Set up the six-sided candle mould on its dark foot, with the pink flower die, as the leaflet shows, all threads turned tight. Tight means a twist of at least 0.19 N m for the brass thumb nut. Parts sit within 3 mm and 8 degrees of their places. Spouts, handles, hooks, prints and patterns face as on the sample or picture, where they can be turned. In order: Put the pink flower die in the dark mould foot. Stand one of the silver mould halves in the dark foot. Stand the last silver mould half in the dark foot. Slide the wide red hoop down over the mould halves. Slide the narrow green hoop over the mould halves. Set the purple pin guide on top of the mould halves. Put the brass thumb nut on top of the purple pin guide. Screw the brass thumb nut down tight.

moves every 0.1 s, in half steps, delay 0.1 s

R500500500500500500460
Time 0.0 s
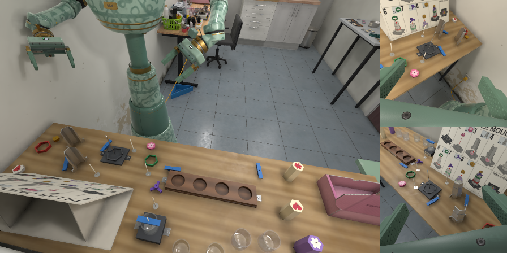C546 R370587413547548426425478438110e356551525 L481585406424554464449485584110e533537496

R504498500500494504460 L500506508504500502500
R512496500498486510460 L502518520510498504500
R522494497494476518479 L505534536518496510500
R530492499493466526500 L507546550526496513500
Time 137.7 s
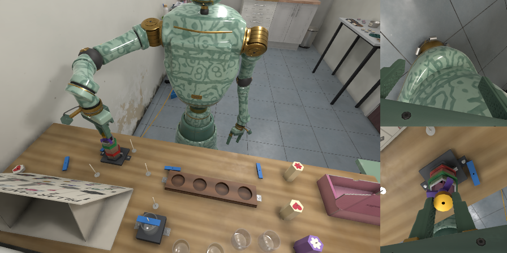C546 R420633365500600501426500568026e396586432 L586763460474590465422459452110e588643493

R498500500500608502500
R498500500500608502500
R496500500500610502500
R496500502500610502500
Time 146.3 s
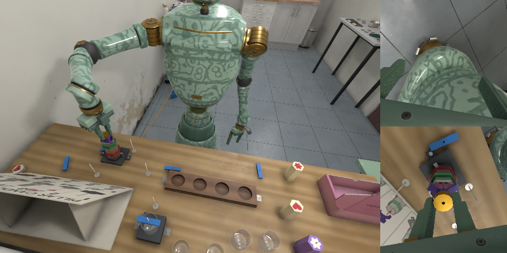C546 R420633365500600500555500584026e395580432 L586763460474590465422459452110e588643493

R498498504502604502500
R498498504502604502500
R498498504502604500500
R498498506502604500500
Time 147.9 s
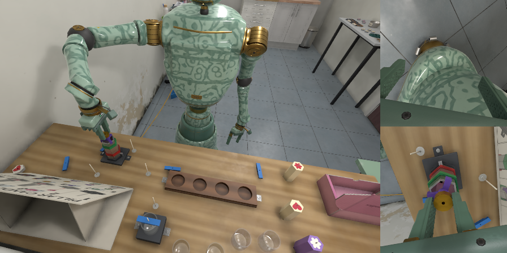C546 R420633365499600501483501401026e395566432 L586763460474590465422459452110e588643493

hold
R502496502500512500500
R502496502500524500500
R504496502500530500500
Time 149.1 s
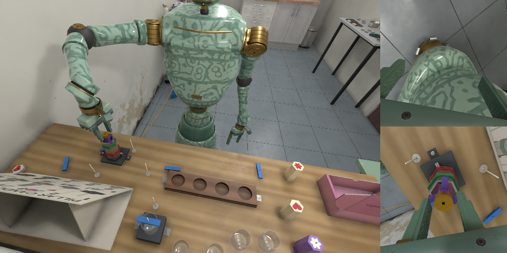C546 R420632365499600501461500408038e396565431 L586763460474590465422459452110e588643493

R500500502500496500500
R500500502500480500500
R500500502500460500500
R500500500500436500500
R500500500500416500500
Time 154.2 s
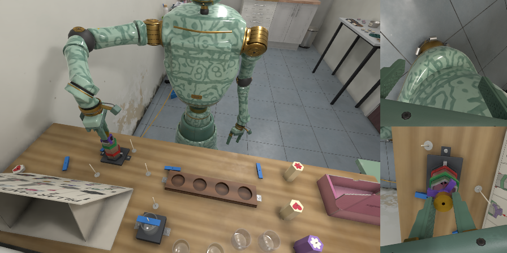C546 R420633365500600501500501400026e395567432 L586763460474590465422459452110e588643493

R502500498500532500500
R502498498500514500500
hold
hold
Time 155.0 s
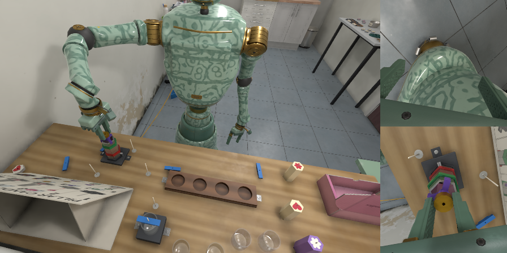C546 R420633365500600500473500404027e396566432 L586763460474590465422459452110e588643493

R502498498500520500500
hold
hold
R502498498500502500514
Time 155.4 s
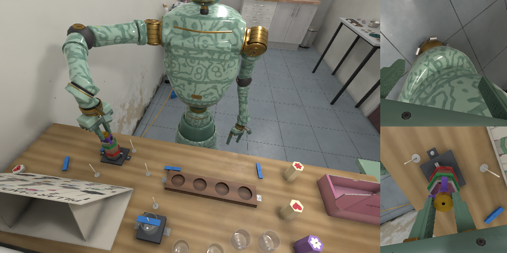C546 R420633365499600501459501409026e396565431 L586763460474590465422459452110e588643493

hold
hold
R500500500
hold
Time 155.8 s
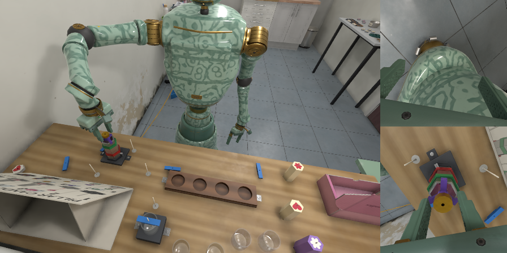C546 R420633365499600501459501409040e396565431 L586763460474590465422459452110e588643493

R500496500
R500490500
R500480502
R502468506
R504456512
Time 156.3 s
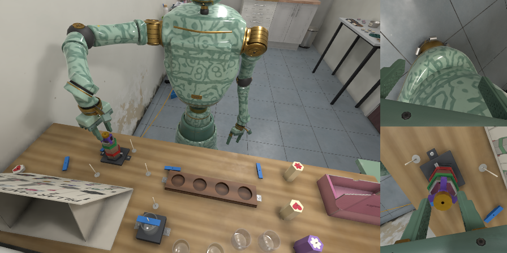C546 R420631365499600501459501409040e396564431 L586763460474590465422459452110e588643493

R506450518
R509444524e497456522
R511442530e501436526
R511450530e503440526
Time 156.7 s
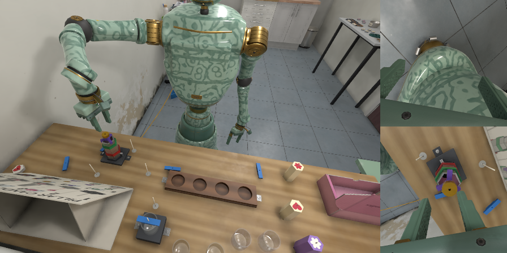C546 R421620368499600501459500409040e395557435 L586763460474590465422459452110e588643493

R509458526e503456522
R504472518e502470516
R502482512e502480510
R502490506500500500500
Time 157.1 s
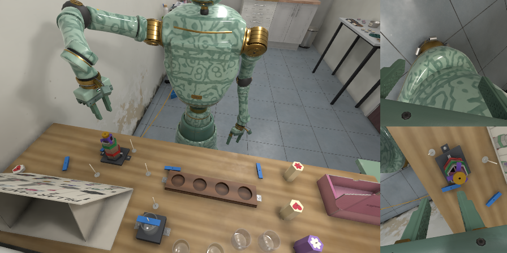C546 R423611374499600501458500409040e395546440 L586763460474590465422459452110e588643493

hold
hold
hold
hold
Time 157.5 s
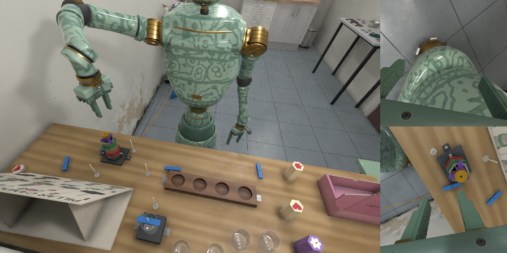C546 R423610374499600501458500409040e395546440 L586763460474590465422459452110e588643493

hold
hold
hold
hold
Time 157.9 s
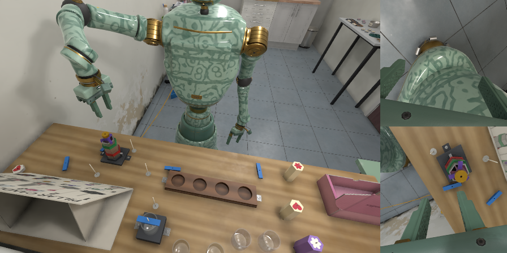C546 R423610374499600501458500409040e395546440 L586763460474590465422459452110e588643493

hold
hold
hold
hold
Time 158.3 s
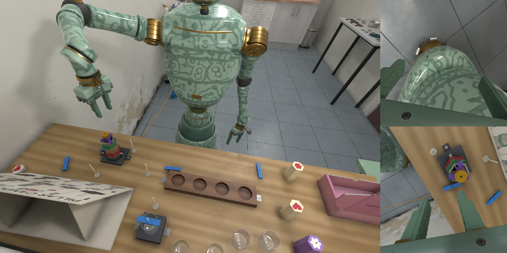C546 R423610374499600501458500409040e395546440 L586763460474590465422459452110e588643493

done
